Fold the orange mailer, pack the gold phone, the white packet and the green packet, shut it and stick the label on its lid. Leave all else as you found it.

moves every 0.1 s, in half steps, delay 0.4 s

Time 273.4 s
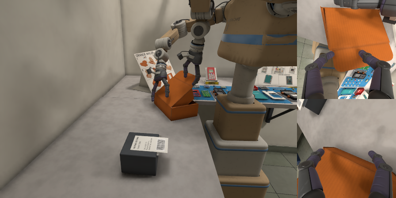C521 R512578454494581442447546571111t500436646i500564647e547495534 L549555452495597525465475590060t500539646i500462646e537458390

R502498500 L519586497
L509580498i500498500
L500582502i500494504
R500498502 L499498504500500500500t500497499i500488510
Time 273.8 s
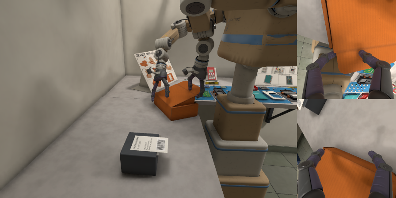C521 R512578454494581442447546571111t500436646i500564647e547495534 L557573452495597525465475590058t500539646i500465646e536472396

L499500504t500496499i500485510
Li500483508
Li500482507
Li500481507
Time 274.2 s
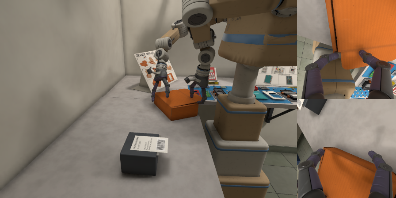C521 R512578454494582443447546571111t500436646i500564647e547495534 L559580450496597522465478591048t500539646i500474639e537480398

L502510500i500479506
L502510500t500499501i500477506
L504510499i500475505
L504508499i500475504
